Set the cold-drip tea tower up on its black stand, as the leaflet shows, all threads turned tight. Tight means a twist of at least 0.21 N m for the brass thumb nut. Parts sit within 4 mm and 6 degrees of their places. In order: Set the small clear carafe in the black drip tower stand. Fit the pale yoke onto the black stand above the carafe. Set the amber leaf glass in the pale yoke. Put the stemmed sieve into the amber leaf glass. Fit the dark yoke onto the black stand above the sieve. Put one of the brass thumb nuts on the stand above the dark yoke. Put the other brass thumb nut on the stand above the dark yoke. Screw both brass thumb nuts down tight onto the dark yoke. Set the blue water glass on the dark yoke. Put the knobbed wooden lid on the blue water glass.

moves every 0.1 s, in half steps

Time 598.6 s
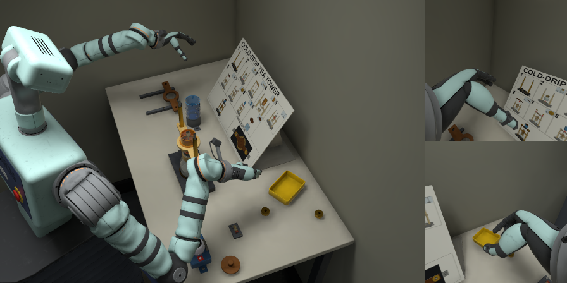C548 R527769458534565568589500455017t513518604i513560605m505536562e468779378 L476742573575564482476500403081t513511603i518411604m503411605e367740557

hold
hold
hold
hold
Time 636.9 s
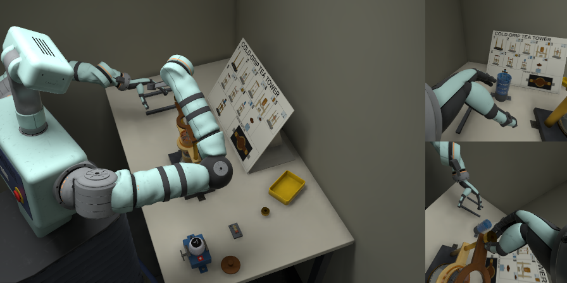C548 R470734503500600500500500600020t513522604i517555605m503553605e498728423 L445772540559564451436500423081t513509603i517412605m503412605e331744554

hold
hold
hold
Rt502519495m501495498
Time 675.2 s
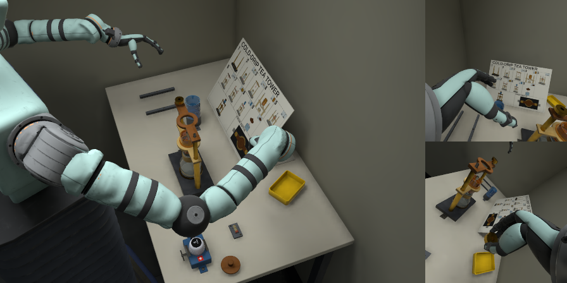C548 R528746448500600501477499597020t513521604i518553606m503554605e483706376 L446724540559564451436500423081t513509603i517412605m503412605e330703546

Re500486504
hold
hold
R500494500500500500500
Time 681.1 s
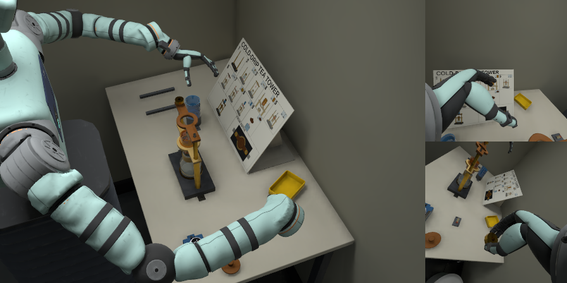C548 R534746398500600500512500599020t512520605i518553606m503554605e467704346 L489724513538564434414500450081t513509603i517412605m503412605e383702557

hold
hold
hold
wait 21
Rt502522493m500495499
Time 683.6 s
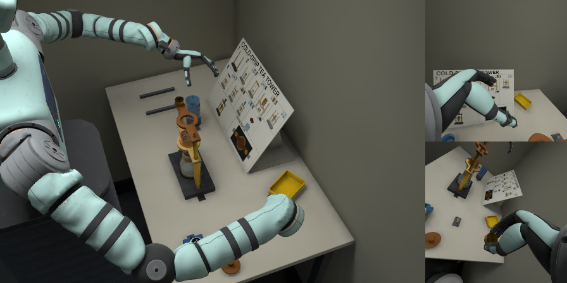C548 R534746398500600500512500599020t513520605i518553606m503554605e467704346 L489724513538564434414500450081t513509603i517412605m503412605e383702557

hold
hold
hold
hold
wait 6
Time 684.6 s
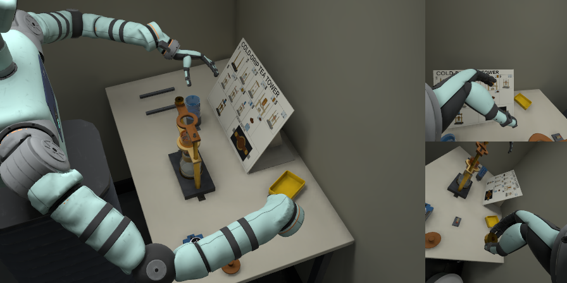C548 R534746398500600500512500599020t512521604i518553606m503554606e467704346 L489724513538564434414500450081t513509603i517412605m503412605e383702557

R496496502
R488494511500494500500
R477492525500488500500
R460488548500480500500
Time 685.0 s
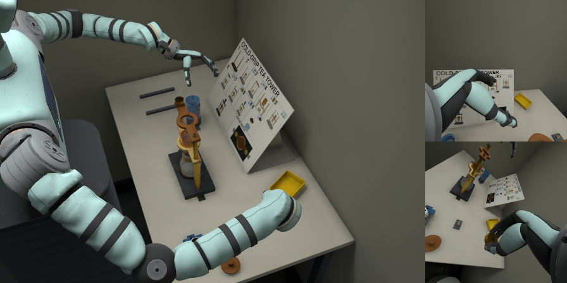C548 R531746402500600500506500600020t512521604i518553606m503554606e467705346 L489724512538564434414500450081t513509603i517412605m503412605e383702557

R445486567500470500500
R437484573500466500500
R433484576500464500500
R432482573500464500500
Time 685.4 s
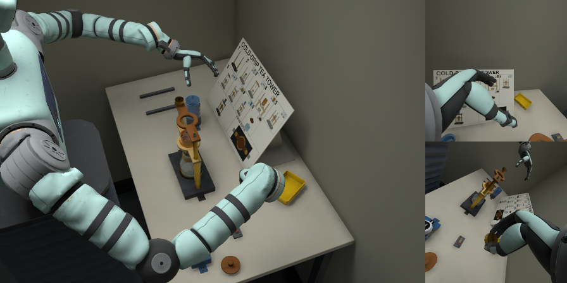C548 R517743418501600500480500598020t512521604i518553606m503554606e468706349 L489724513538564434414500450081t513509603i517412605m503412605e383702557

R432482570502462501500
R431482567502462501500t504521494
R432482566500464500500
R434480562500464500500
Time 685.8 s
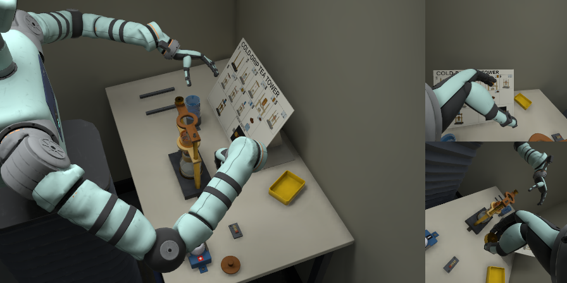C548 R503740433501600500454500589020t513521605i518553606m503554606e471706356 L489724513538564434414500450081t513509603i517412605m503412605e383702557

R438480560502462501500
R446484555501462503500
R452484553499464502500e517498556
R460484548500464500500
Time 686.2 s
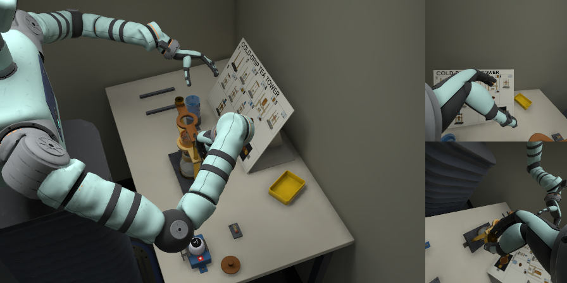C548 R491736445501600500431500572020t513521605i518553606m503554606e475705366 L489724513538564434414500450081t513509603i517412605m503412605e383702557

R467486545500464500500
R473486542502464501500
R477486540502464501500
R482486536500464500500
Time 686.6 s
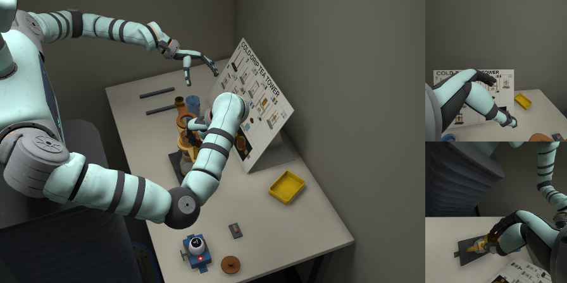C548 R486734455500600501414500550020t513521605i518553606m503554606e478702378 L489724513538564434414500450081t513509603i517412605m503412605e383702557

R487488535500464500500
R490488534501464498500
R491488532501466498500
R492490531500466500500
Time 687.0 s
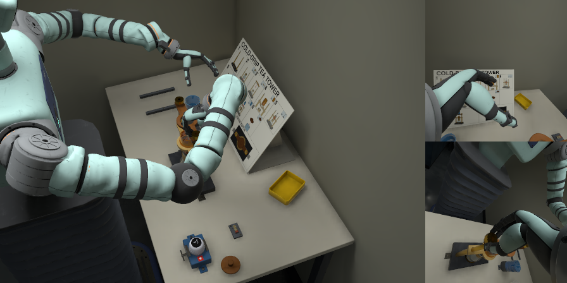C548 R484732462500600501403500525020t513521605i518553606m503554606e480697391 L489724513538564434414500450081t513509603i517412605m503412605e383702557

R492492528500464500500
R493494526501468498500
R494498520501476498500
R495506511500486500500
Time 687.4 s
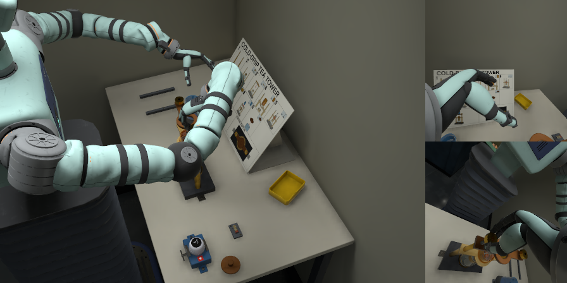C548 R483732468500600501400500504020t513521605i518553606m503554606e479693403 L489724513538564434414500450081t513509603i517412605m503412605e383702557

R496510502500494500500
R497506498
R500500496501500498500t502521493i500486495m501494497
R500498496
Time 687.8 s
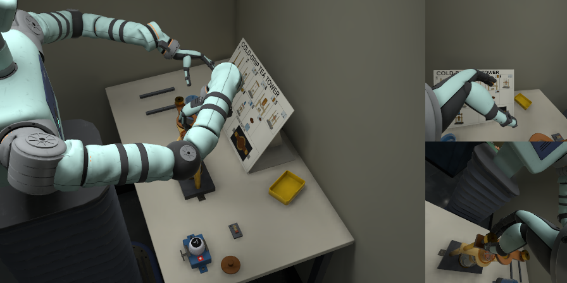C548 R483734468500600501400500502020t513521605i519553606m503554605e478693404 L489724513538564434414500450081t513509603i517412605m503412605e383702557

hold
hold
hold
hold
R498496496
